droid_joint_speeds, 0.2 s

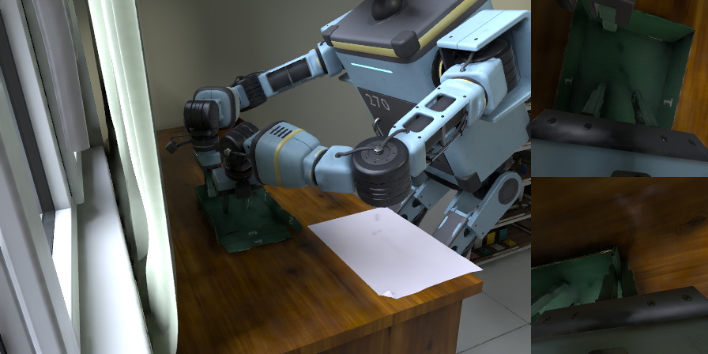R joints 99 24 -72 82 68 -95 56, 572 -128 19, 0 -1 -100, -3 -100 1, 8. L joints 97 19 -75 85 79 -72 -31, 539 -17 17, -1 -43 -90, -100 2 0, 44. Torso joints 340. Base. Camera 807 927 492, -32 -87 -38, -93 37 -6

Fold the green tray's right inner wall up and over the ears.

[-0.02, 0.05, 0.02, 0.03, 0.02, 0.02, -0.01, 0.95, 0.00, 0.00, 0.00, 0.00, 0.00, 0.00, 0.00, 0.60, 0.000, 0.000, 0.000, 0.00]
